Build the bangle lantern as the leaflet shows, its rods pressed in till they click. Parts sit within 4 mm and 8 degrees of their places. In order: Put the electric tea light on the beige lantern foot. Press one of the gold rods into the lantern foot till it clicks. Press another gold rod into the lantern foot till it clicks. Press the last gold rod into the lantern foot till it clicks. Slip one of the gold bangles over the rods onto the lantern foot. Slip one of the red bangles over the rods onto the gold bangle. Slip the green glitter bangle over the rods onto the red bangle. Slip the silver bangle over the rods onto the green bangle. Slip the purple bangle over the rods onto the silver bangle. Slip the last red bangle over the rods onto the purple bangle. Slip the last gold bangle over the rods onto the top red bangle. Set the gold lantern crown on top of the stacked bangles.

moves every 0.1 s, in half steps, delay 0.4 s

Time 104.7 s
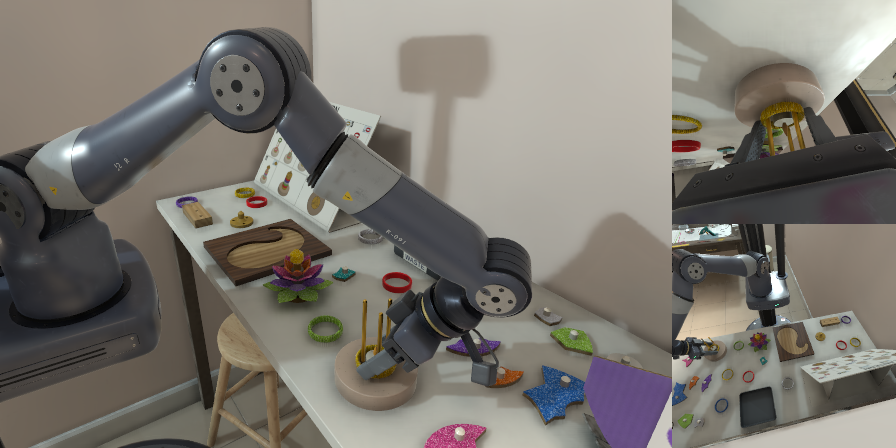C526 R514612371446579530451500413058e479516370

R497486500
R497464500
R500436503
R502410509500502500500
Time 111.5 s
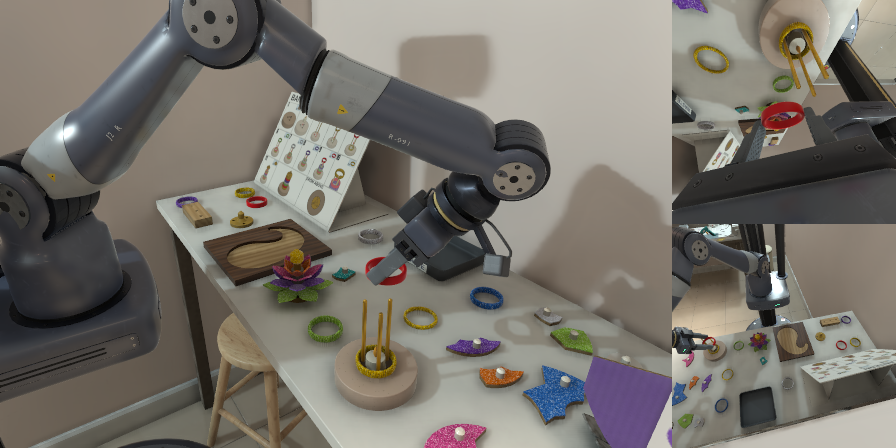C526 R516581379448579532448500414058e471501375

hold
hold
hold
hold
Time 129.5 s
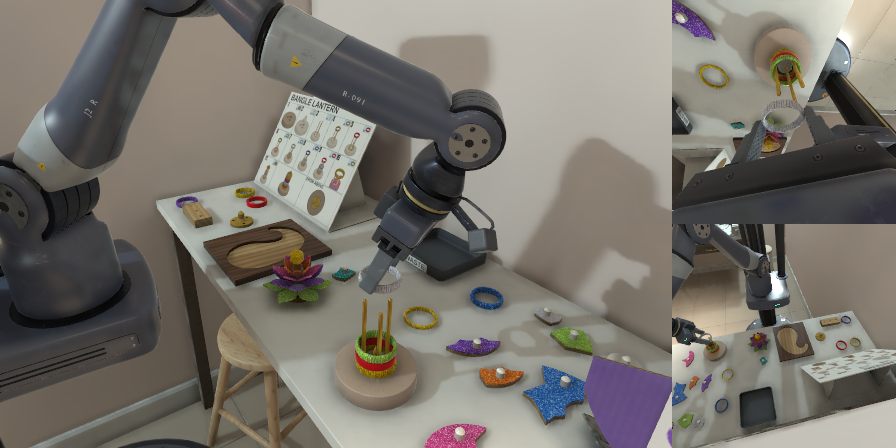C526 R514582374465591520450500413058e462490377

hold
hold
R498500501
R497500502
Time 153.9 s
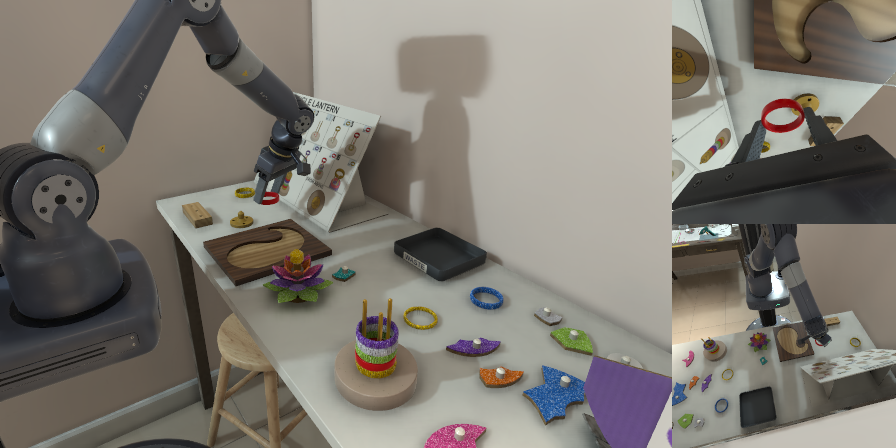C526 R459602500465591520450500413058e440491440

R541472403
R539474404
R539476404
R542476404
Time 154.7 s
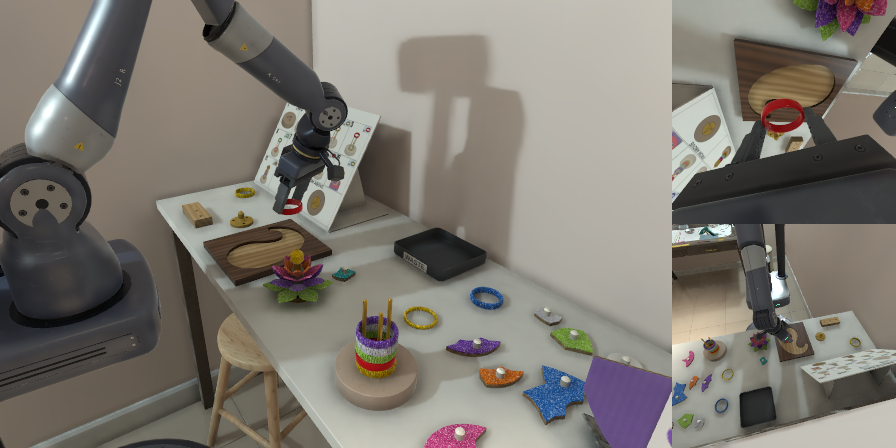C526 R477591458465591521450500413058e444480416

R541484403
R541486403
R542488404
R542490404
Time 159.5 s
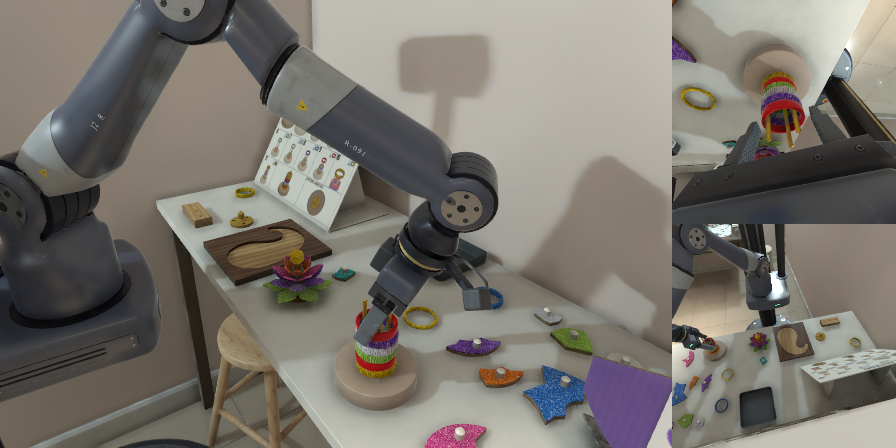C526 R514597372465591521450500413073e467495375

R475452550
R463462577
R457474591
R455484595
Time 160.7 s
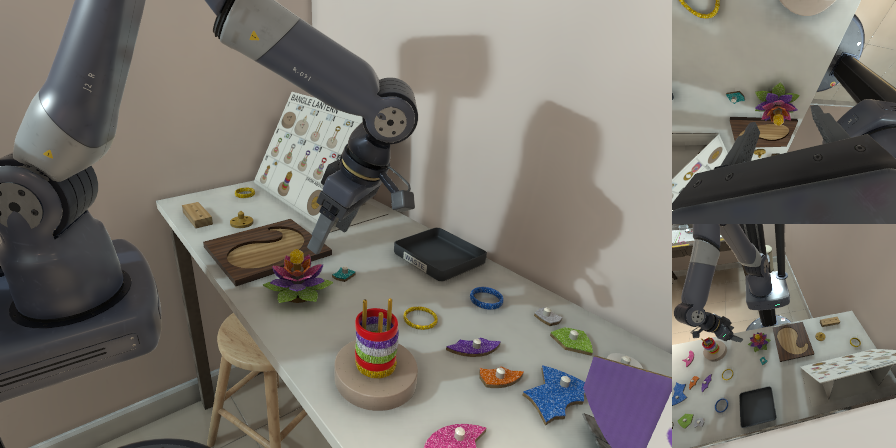C526 R495582413465592520450500413077e448478395

R455496595
R455498595
R457500594
R457504594
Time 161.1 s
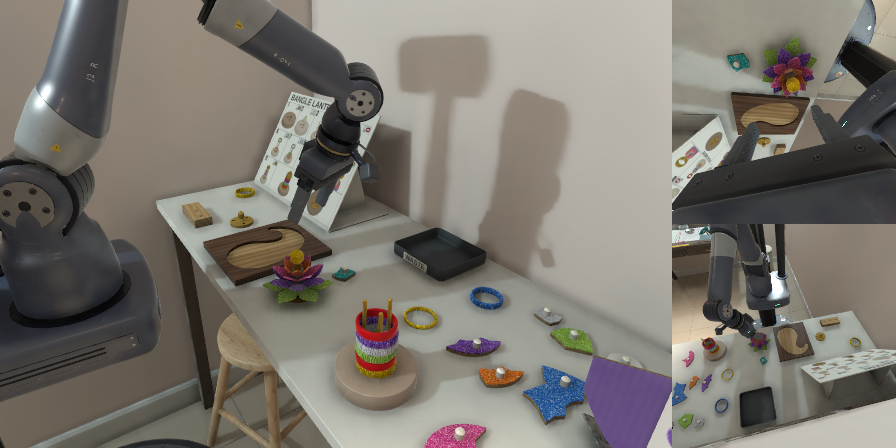C526 R485580435465592520450500413077e442475403

R457508594
R457510594
R457512594
R457516594500500500500
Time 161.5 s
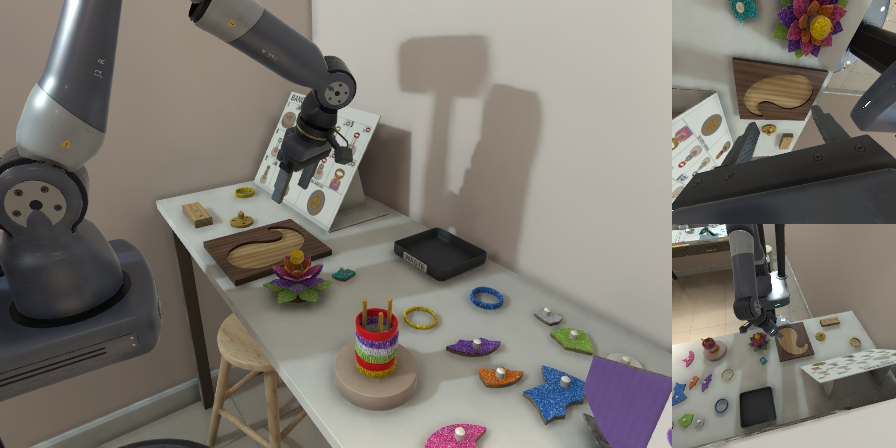C526 R476580456465591520450500413077e438475412

R458518593
R458522593
R459524590
R457526591
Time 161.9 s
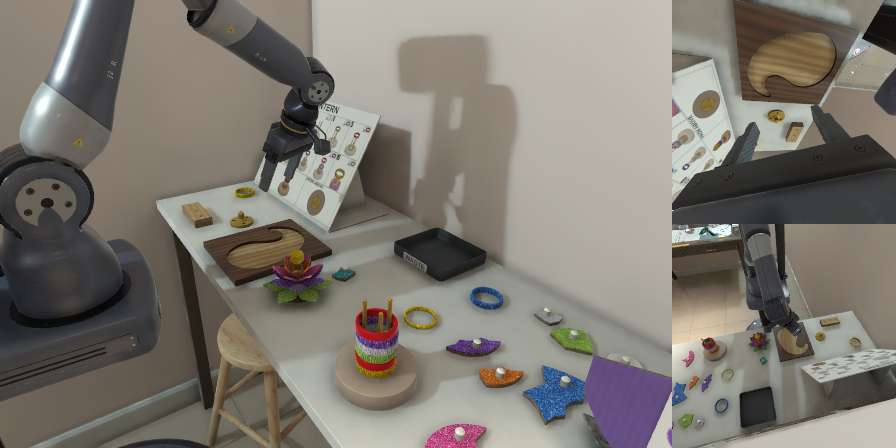C526 R466583477465591520450500413077e436478422

R457528591
R459530590
R460532589
R460532589
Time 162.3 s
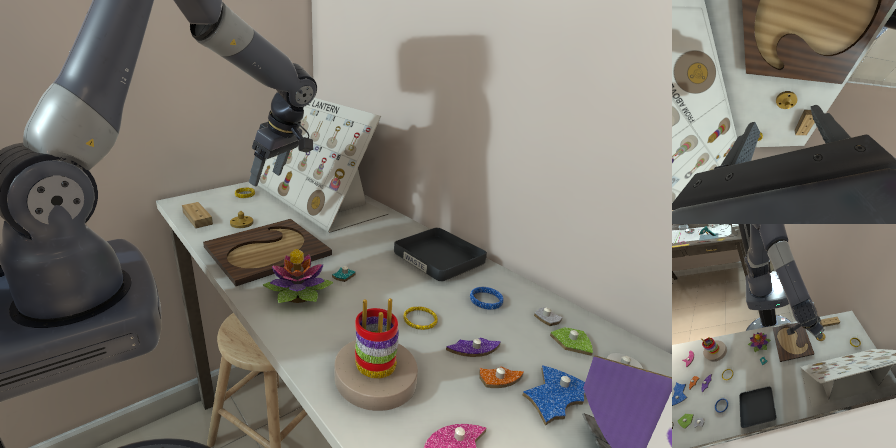C526 R457589498465591520451500413077e435484435

R459532590
R459532590
R459532587
R459532590
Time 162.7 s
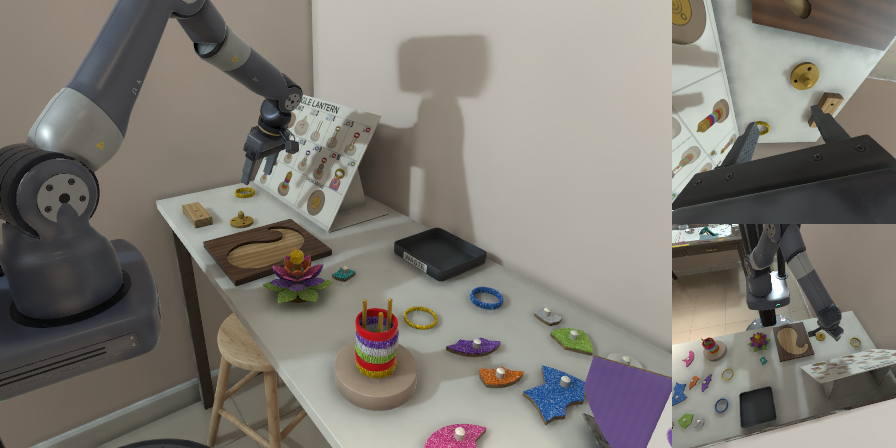C526 R448596518465591520451500413077e433493448

R459532590
R464530578
R473526556
R486518534
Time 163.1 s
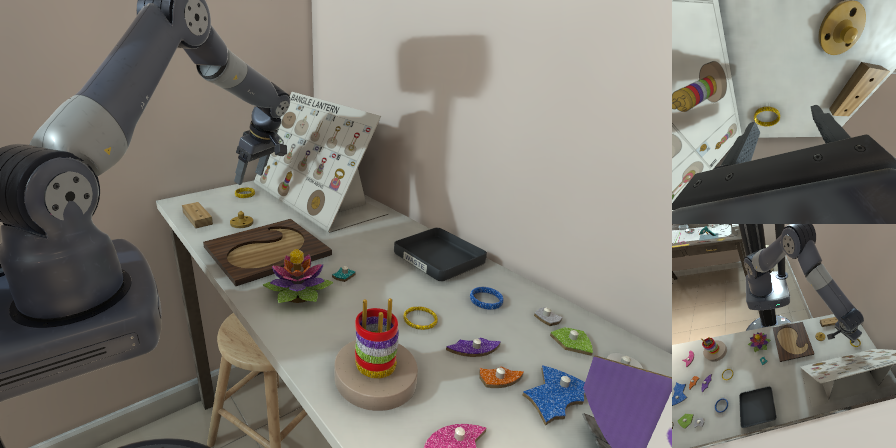C526 R439603539465591520451499413077e430506461

R493512513
R498506501
hold
hold
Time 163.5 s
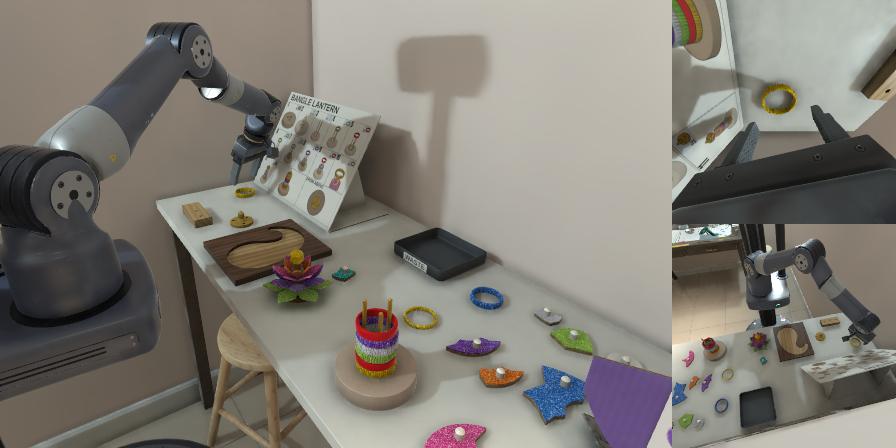C526 R432609552465591520451499413077e427518469

hold
hold
hold
R501496494
hold
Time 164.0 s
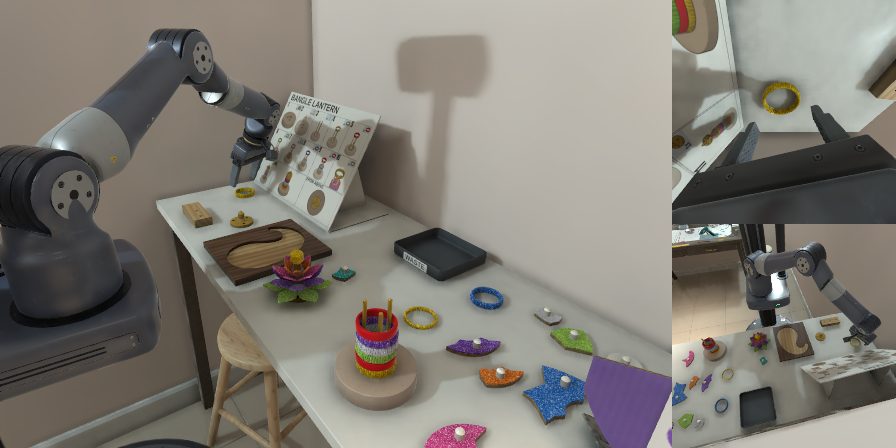C526 R432611553465591520450500413077e427519469

hold
R500498497
hold
hold
hold
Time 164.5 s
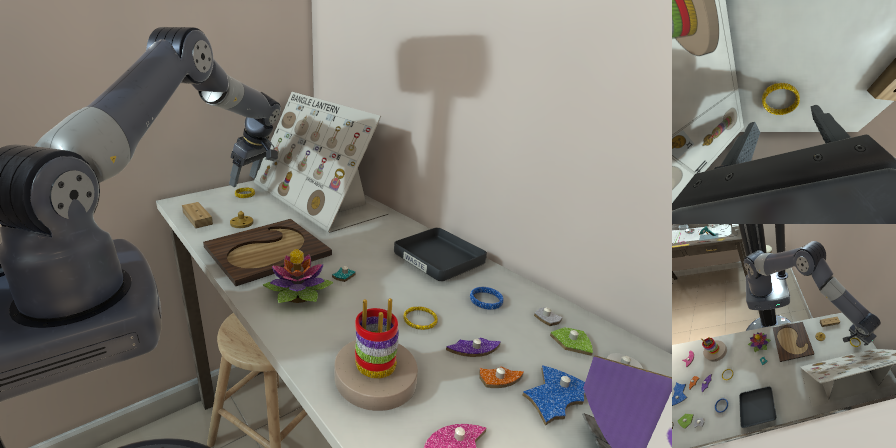C526 R433610552465591520450500413077e427519469

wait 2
R499518498
R498538497
R498540497
R500528497500500500478
R500518497
R499508498
hold
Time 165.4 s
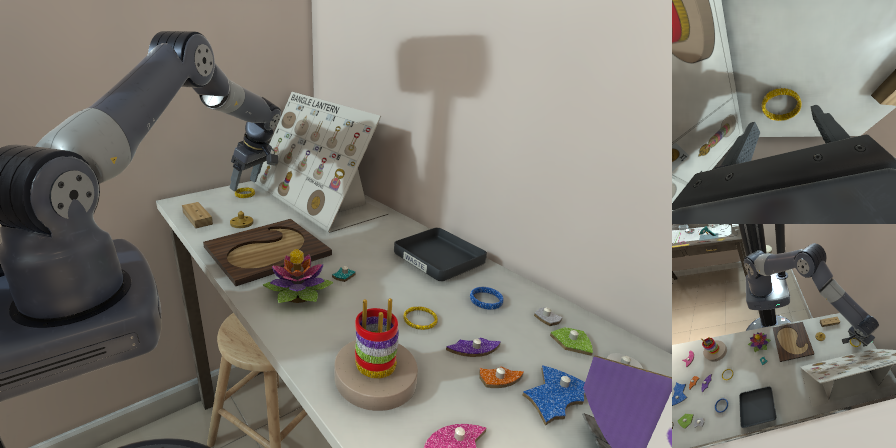C526 R432616552465591520450500413077e428522470

R499500498500500500493
hold
hold
R502478493
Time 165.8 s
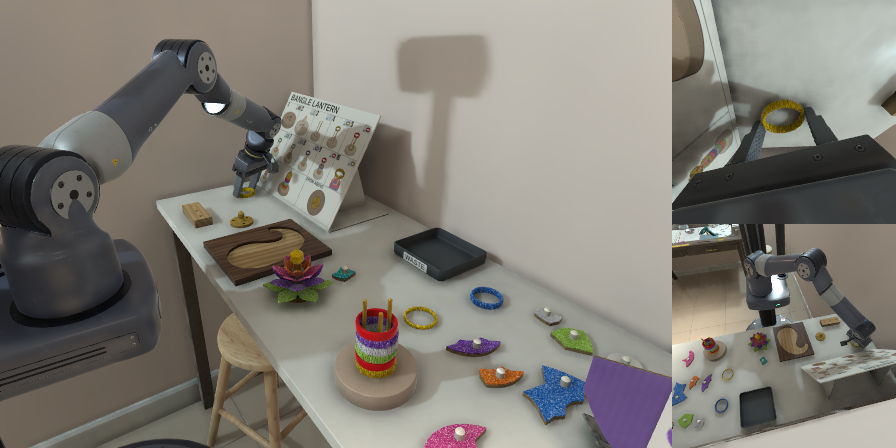C526 R432619552464591520450500413058e428524471

R505458484
R520452451
R535462417
R543466401
R544468400
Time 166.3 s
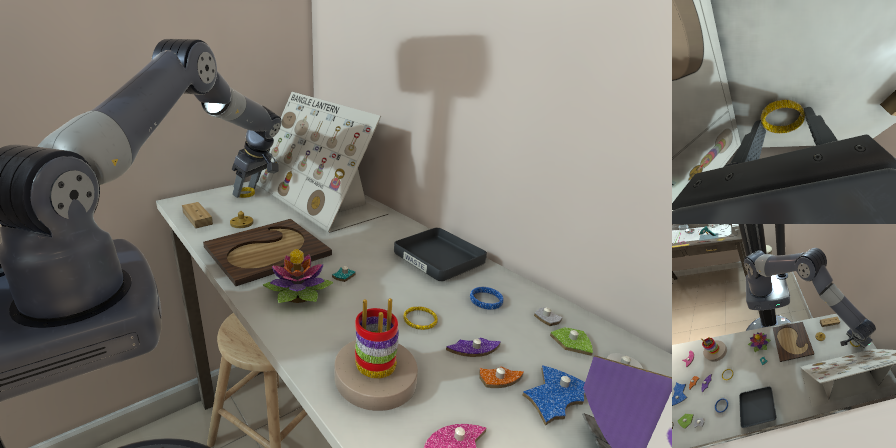C526 R433617552464591520450500413058e428520470

R544470400
R544470400
R544468400
R544468400
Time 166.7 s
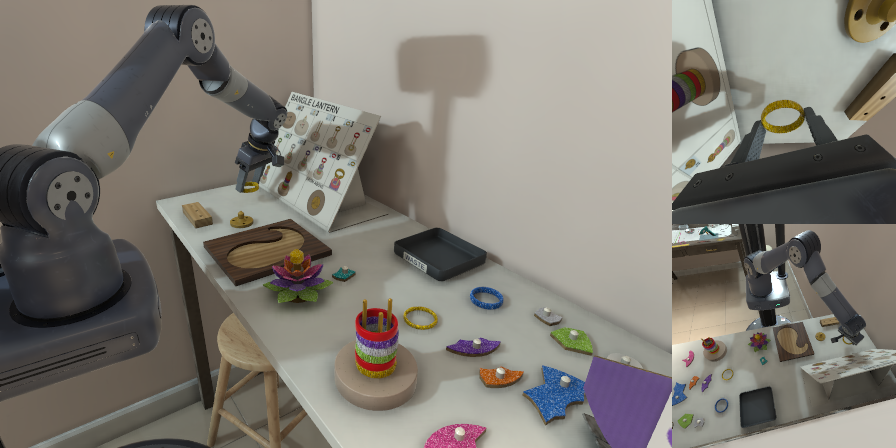C526 R440609534464591520450500413058e432504458

R544470400
R543470401
R544470400
R544472400
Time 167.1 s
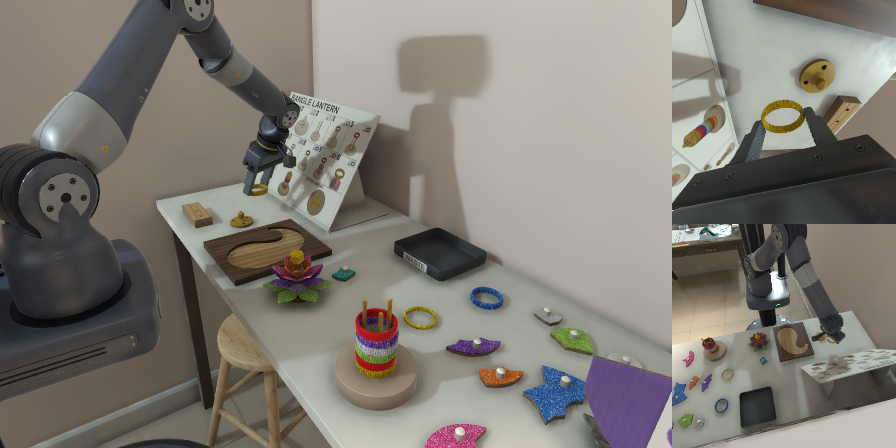C526 R450602513465591520450500413058e436492445

R544474400500500500500
R544476400
R544476400
R545478402
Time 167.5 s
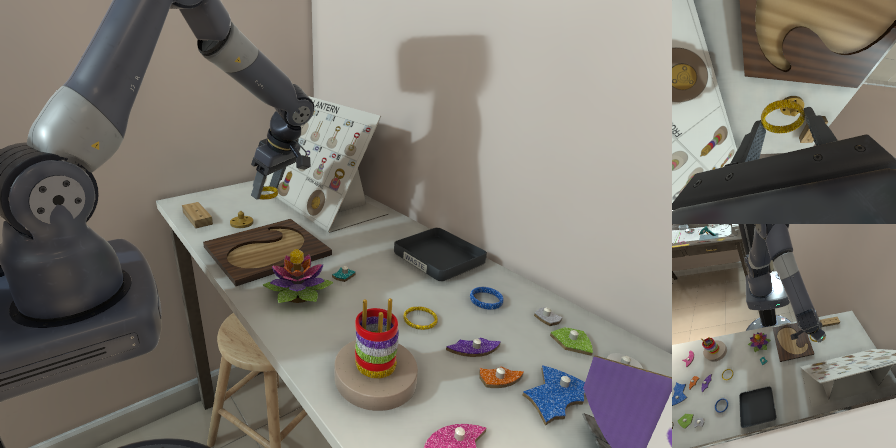C526 R460596491465591520450500413058e439484432

R545480402
R546482399
R546482399
R546484399
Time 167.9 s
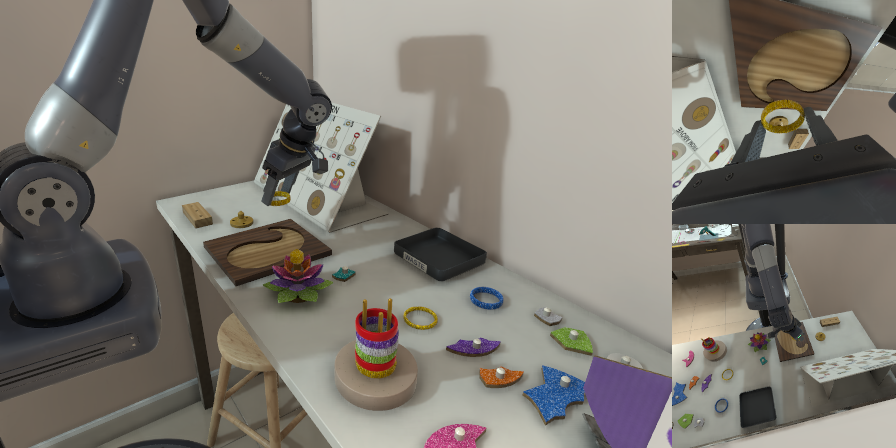C526 R470591470465591521450500413058e441479420

R546486399
R546486399
R546488399
R547490398
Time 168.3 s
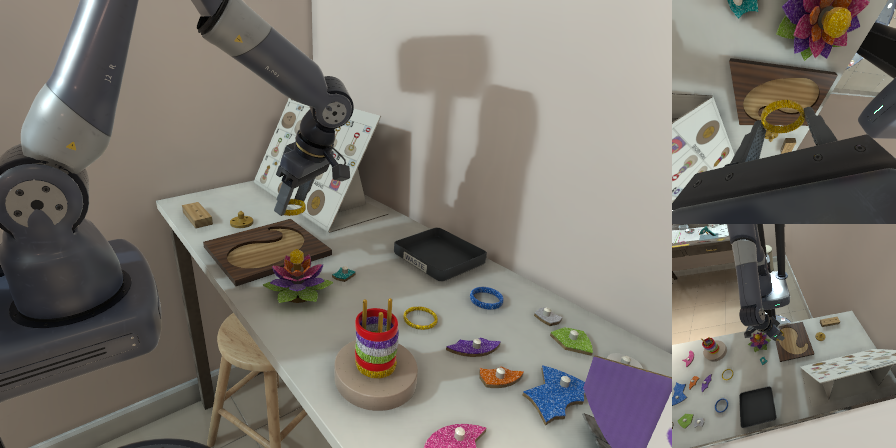C526 R480587448465591521450500413058e443477409

R547490398
R547492400
R547492400
R546492399500500500500
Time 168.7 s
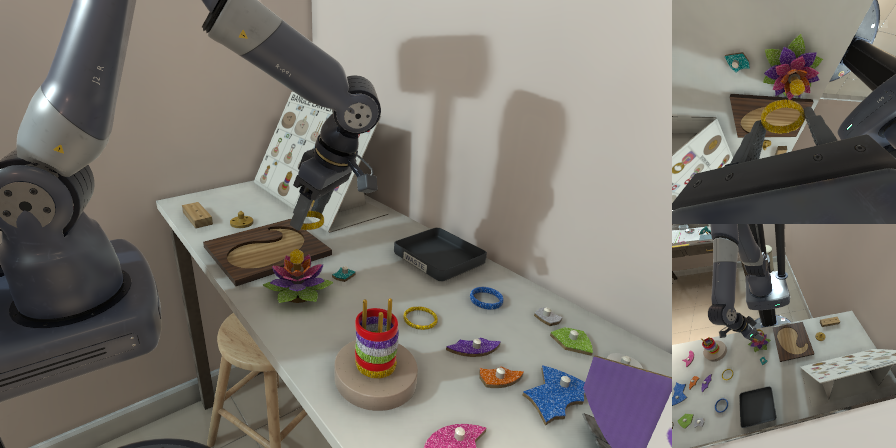C526 R490584425465591520450500413058e447478399

R546494399
R545494402
R547492400
R542494404
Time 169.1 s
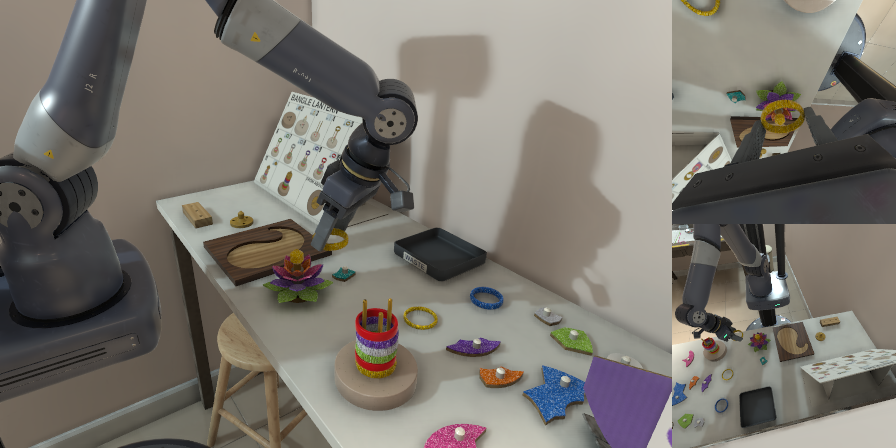C526 R500583403465591520450500413058e453481389

R534500423
R524506446
R512510473
R502508493
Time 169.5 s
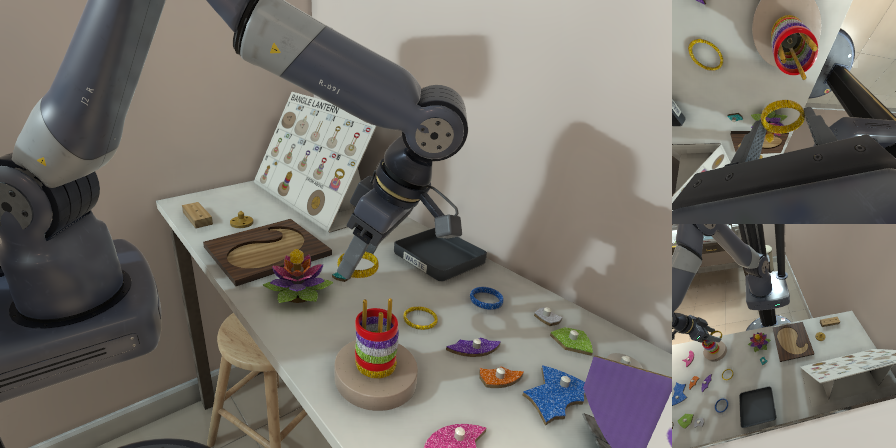C526 R510581381464591521450500413058e459487380

hold
hold
R498500501
hold
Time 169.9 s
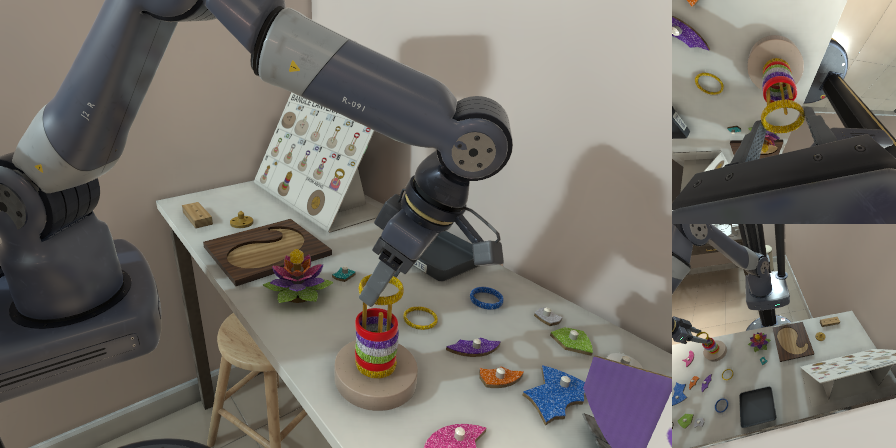C526 R515583371464591520450500413058e462491376

hold
hold
R497500502
hold
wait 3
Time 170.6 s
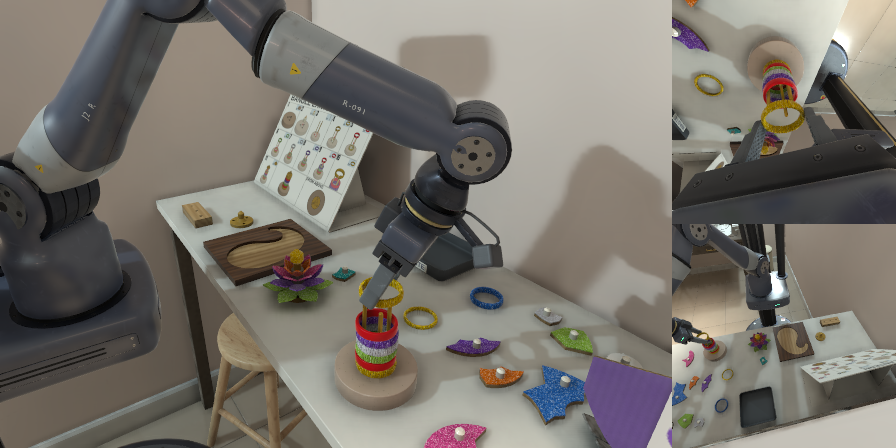C526 R514583372465591520450500413058e462490376

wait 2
R496506501
R494514499
R494516499
R497516500
R500528500
R498538501
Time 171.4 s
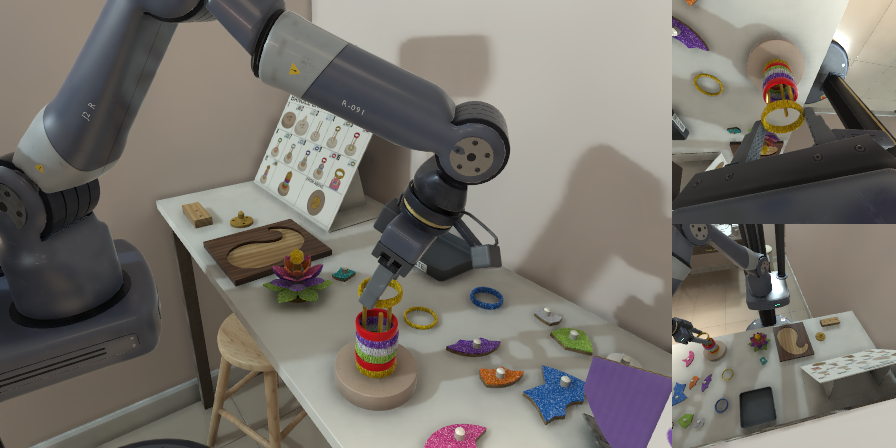C526 R514584372465591520450500413058e462491376

R498532501
R498516501
hold
R497502500
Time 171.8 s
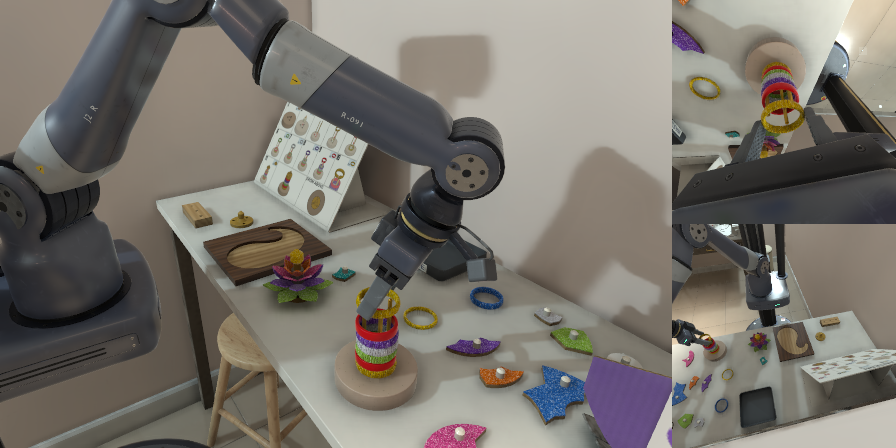C526 R514590372464591520450500413058e465493376

hold
hold
R500498500500500500514
hold
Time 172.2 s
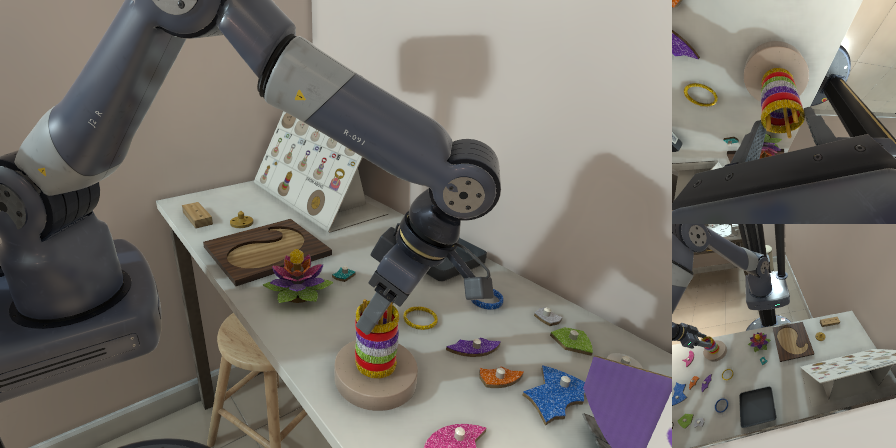C526 R514593372465591520450500413058e465494376

hold
hold
R498496501
R495480504
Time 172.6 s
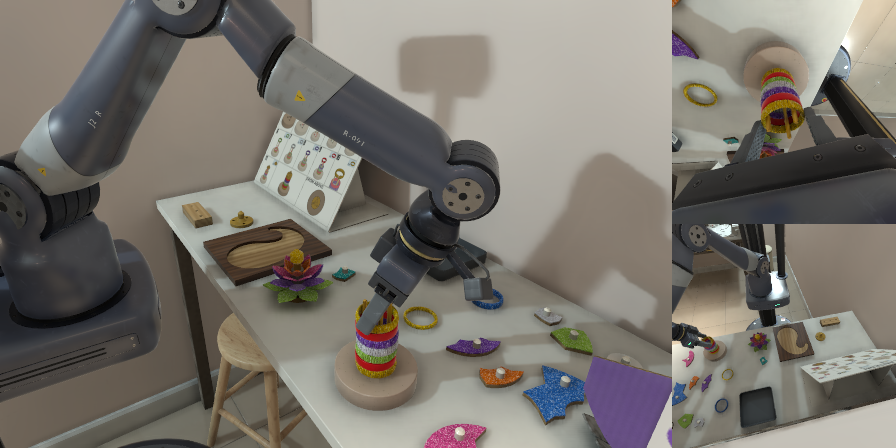C526 R514593372464591520450500413064e465494376

R490464513500500500504
R473470544
R456486574
R449492590
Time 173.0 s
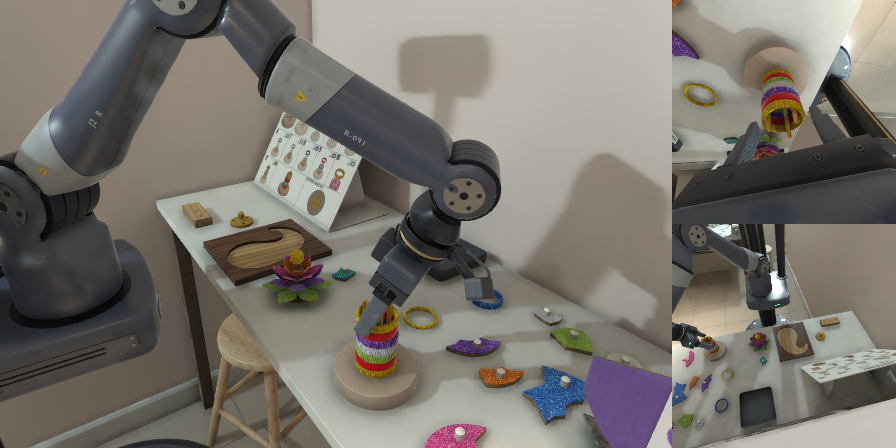C526 R514593372464591520450500413072e465493376

R446494590
R446494590
R446496590
R447496592
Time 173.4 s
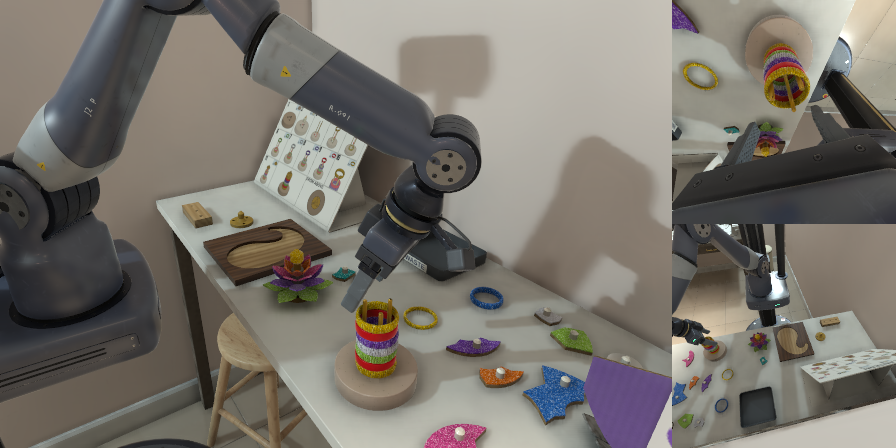C526 R507588383464591520450500413076e458486383

R447498592
R447498592
R447500589
R449502588
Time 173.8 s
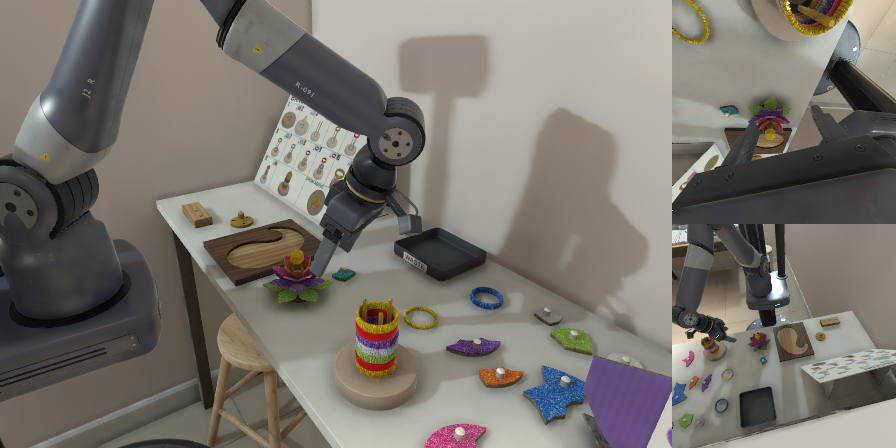C526 R496587404465591520450500413076e450479392

R449504590
R449506590
R447506589
R447508589
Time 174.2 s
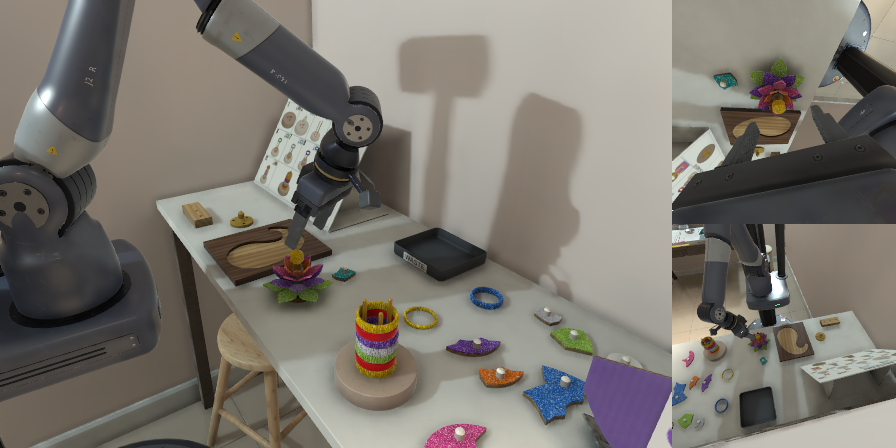C526 R484587424465591520450500413076e444476401

R449510590
R449514590
R449516588
R447518589500500500500
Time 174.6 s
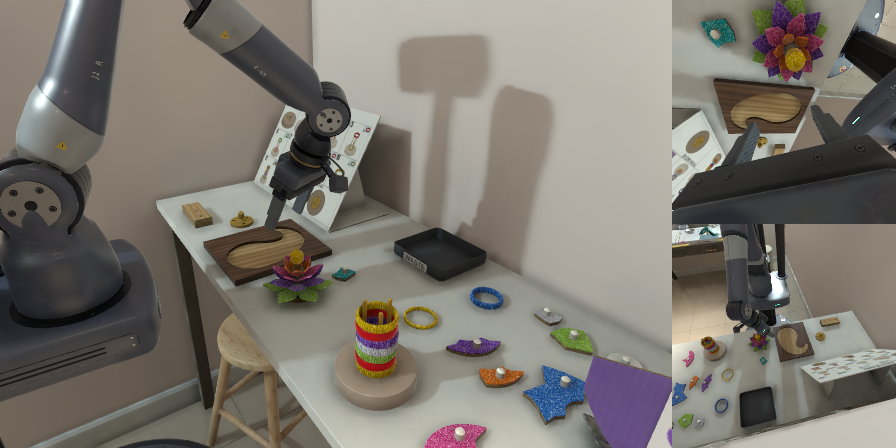C526 R473589444464591520450500413076e439475409

R451518586
R450520589
R452522588
R450522589
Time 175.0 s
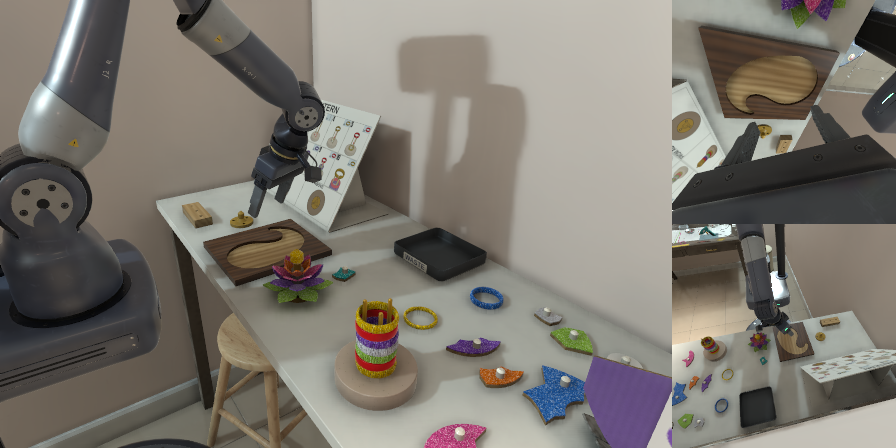C526 R462592464464591520450500413076e436477420

R451522586
R452524585
R456528580502500499500
R470536553
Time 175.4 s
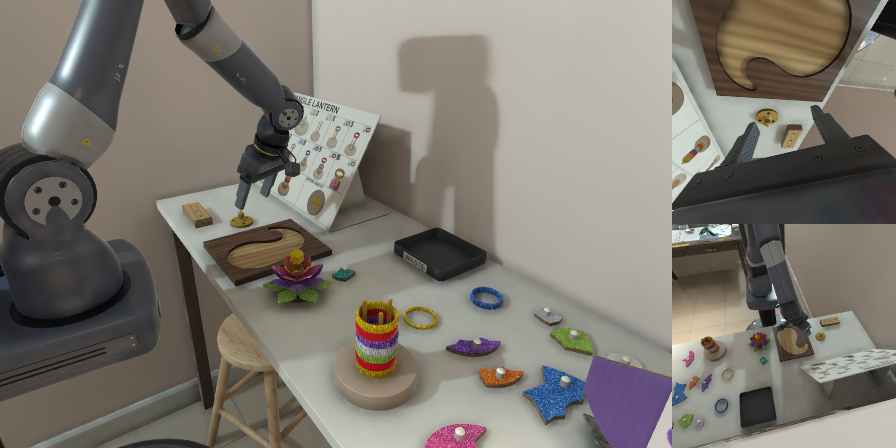C526 R451597484464591519451499413076e434481432

R485542527
R495532506
R498516501
R500504497
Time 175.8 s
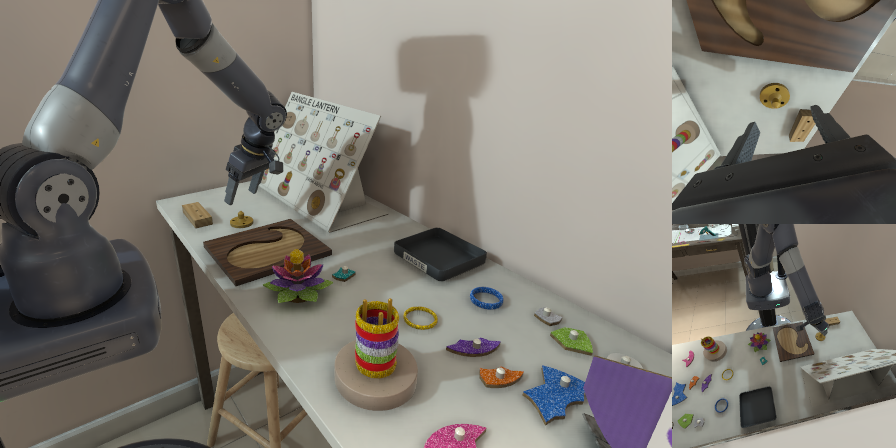C526 R440603502465592519451500413076e431488443

hold
hold
hold
hold
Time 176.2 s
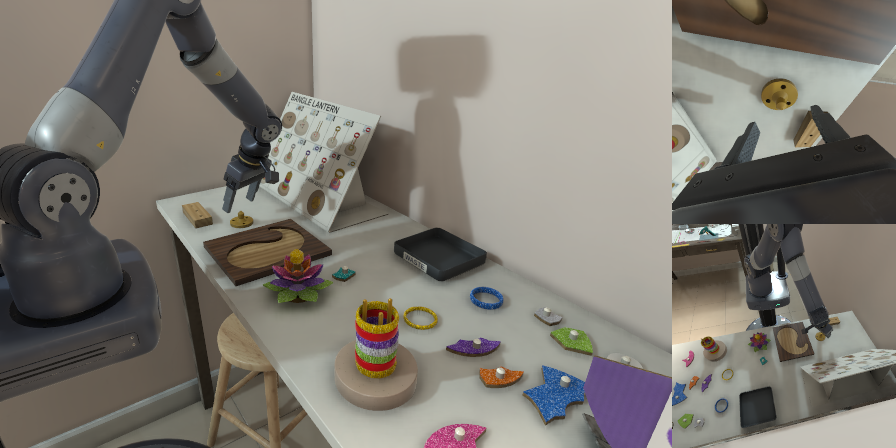C526 R439609504465591520450500413076e432491446

hold
R502498496
hold
hold
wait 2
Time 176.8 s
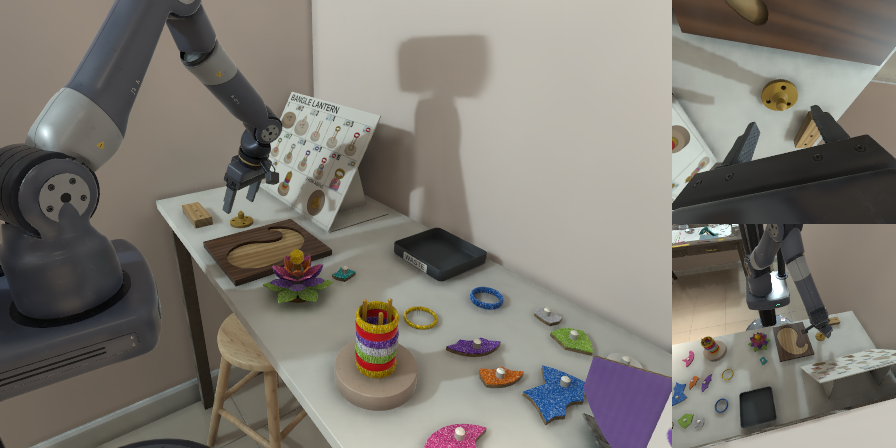C526 R439609504465591520450500413076e432491446

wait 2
R498520497
R498542497
R499546498
R500536497500500500475
R500522497
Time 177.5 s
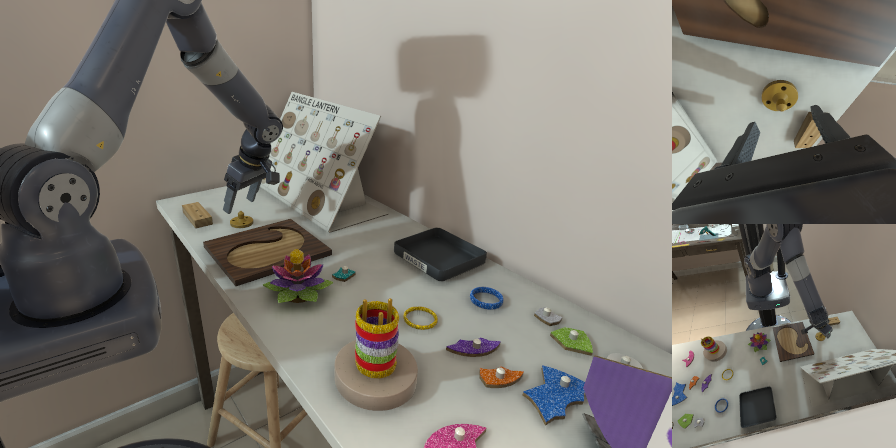C526 R439611504465591520451500413076e433491446

R500510497
hold
hold
hold
